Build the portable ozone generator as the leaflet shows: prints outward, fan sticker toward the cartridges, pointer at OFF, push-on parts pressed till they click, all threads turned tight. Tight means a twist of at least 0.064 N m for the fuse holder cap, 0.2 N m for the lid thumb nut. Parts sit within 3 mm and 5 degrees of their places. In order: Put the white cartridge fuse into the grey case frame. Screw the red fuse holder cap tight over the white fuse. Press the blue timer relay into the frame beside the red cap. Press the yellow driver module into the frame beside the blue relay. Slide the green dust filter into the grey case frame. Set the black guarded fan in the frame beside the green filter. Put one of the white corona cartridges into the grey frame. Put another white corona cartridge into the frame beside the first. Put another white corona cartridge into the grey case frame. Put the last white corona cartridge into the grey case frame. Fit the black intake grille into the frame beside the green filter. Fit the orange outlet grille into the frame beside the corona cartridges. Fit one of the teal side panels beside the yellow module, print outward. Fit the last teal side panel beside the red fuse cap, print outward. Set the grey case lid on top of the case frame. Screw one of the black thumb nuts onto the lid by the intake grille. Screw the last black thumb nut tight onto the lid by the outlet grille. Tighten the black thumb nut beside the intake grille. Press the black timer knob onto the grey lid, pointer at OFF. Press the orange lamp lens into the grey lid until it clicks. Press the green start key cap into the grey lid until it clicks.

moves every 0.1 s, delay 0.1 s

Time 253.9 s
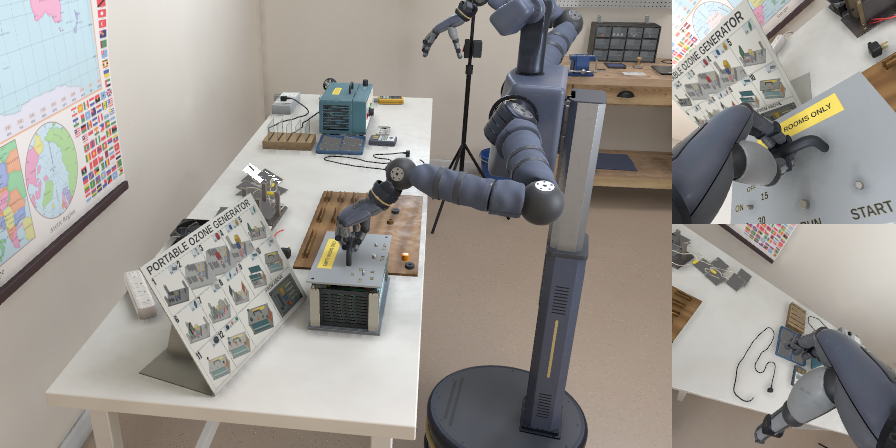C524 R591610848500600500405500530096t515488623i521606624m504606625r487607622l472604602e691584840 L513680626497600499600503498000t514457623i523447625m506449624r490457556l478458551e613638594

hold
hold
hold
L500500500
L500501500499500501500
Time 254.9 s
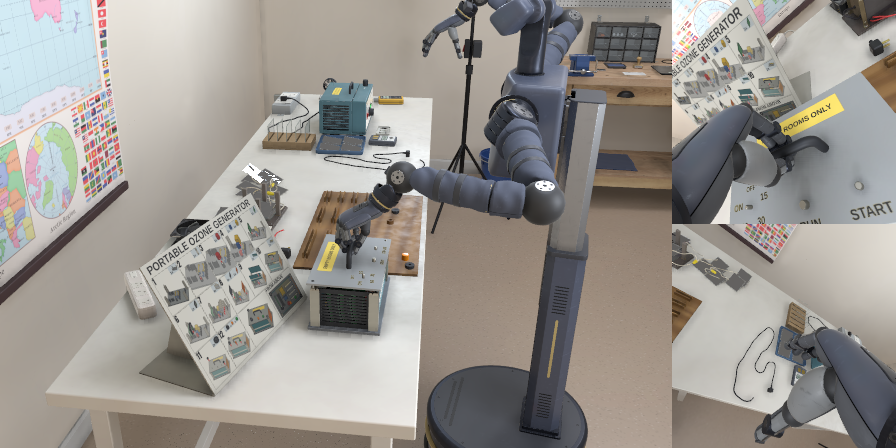C524 R591610848500600500405500530096t515488623i521606624m504606625r487607622l472604602e691584840 L513682626496600499600504499000t514458623i523448625m506449624r490457556l478458551e613638594

L501501500e500504501
L501504500
L501505500
L500505500
hold
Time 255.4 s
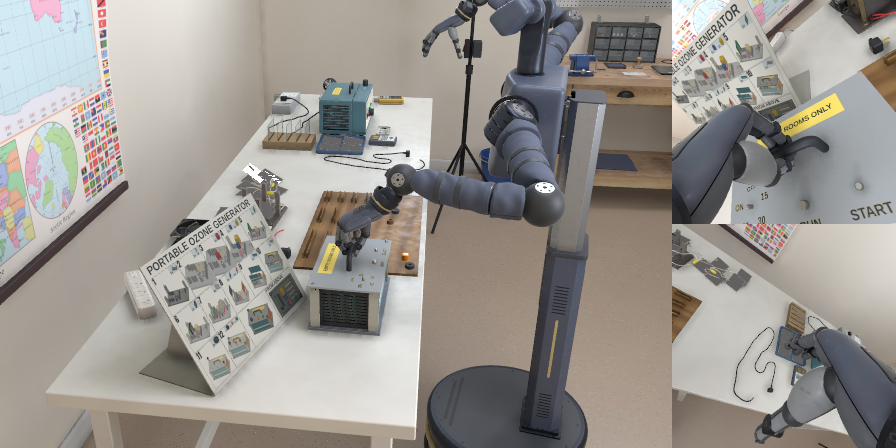C524 R591610848500600500405500530096t515488623i521606624m504606625r487607622l472604602e691584840 L513684626496600499600504499000t514458623i523448625m506449624r490457556l478458551e613639594

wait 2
L500500500t499494498i500504498m500503499
Lt500498500i500501500m500501500
Lt500501500i500499500m500499500
Lt500502500i500497500m500497500
Lt500503500i500497500m500496500
Lt500505500i500495500m500495500
